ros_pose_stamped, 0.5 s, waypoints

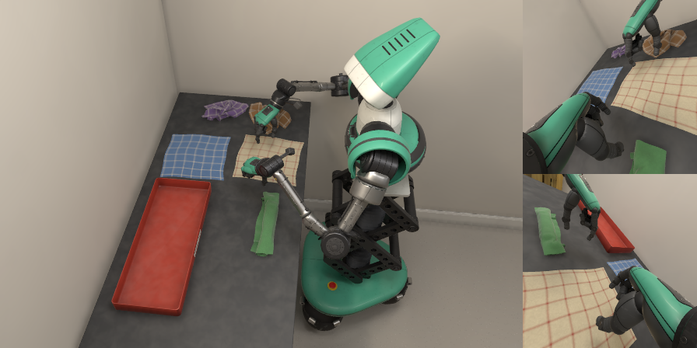R 436 -113 953, 0 15 -99, 74 67 10, 39, tips 15 10 124, 15 84 125, 6 44 75, -10 40 66, -22 39 60. L 441 107 955, -1 -14 -99, -74 67 -9, 39, tips 15 -10 124, 15 -84 125, 6 -44 74, -10 -40 66, -21 -39 60. Base. Camera 272 1253 2229, 9 -67 -74, -99 -13 0
right_pose: {position: {x: 0.4365, y: -0.1132, z: 0.9529}, orientation: {x: -0.402, y: -0.913, z: -0.069, w: 0.029}}
right_gripper: {position: 0.0392}
right_thumb: {thumb_x: 0.0148, thumb_y: 0.0098, thumb_z: 0.1242}
right_index: {index_x: 0.0150, index_y: 0.0840, index_z: 0.1253}
right_middle: {middle_x: 0.0064, middle_y: 0.0439, middle_z: 0.0747}
right_ring: {ring_x: -0.0100, ring_y: 0.0399, ring_z: 0.0661}
right_little: {little_x: -0.0215, little_y: 0.0388, little_z: 0.0598}
left_pose: {position: {x: 0.4413, y: 0.1074, z: 0.9548}, orientation: {x: 0.403, y: -0.913, z: 0.064, w: 0.031}}
left_gripper: {position: 0.0388}
left_thumb: {thumb_x: 0.0150, thumb_y: -0.0099, thumb_z: 0.1242}
left_index: {index_x: 0.0150, index_y: -0.0838, index_z: 0.1250}
left_middle: {middle_x: 0.0064, middle_y: -0.0435, middle_z: 0.0739}
left_ring: {ring_x: -0.0096, ring_y: -0.0405, ring_z: 0.0662}
left_little: {little_x: -0.0211, little_y: -0.0389, little_z: 0.0596}
base: {forward: 0.0000, left: 0.0000, turn_left: 0.000}

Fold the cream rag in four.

right_pose: {position: {x: 0.4254, y: -0.1513, z: 0.9321}, orientation: {x: -0.536, y: -0.840, z: -0.069, w: 0.044}}
right_gripper: {position: 0.0339}
right_thumb: {thumb_x: 0.0148, thumb_y: 0.0125, thumb_z: 0.1242}
right_index: {index_x: 0.0150, index_y: 0.0813, index_z: 0.1253}
right_middle: {middle_x: 0.0064, middle_y: 0.0440, middle_z: 0.0747}
right_ring: {ring_x: -0.0101, ring_y: 0.0401, ring_z: 0.0656}
right_little: {little_x: -0.0213, little_y: 0.0387, little_z: 0.0599}
left_pose: {position: {x: 0.4352, y: 0.0701, z: 0.9342}, orientation: {x: 0.518, y: -0.852, z: 0.061, w: 0.046}}
left_gripper: {position: 0.0361}
left_thumb: {thumb_x: 0.0155, thumb_y: -0.0105, thumb_z: 0.1241}
left_index: {index_x: 0.0150, index_y: -0.0817, index_z: 0.1250}
left_middle: {middle_x: 0.0064, middle_y: -0.0436, middle_z: 0.0733}
left_little: {little_x: -0.0209, little_y: -0.0388, little_z: 0.0596}
base: {forward: 0.0002, left: -0.0007, turn_left: 0.000}
